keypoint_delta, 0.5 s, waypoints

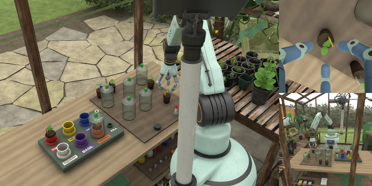R 163 957 1322, 0 100 -1, -77 0 64, 49, tips 0 -33 146, 28 16 147, -28 16 147. Base. Camera 1076, 1 60 80, 100 -1 0

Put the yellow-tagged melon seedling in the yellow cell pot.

R499558499t500500500i500500500m500500500
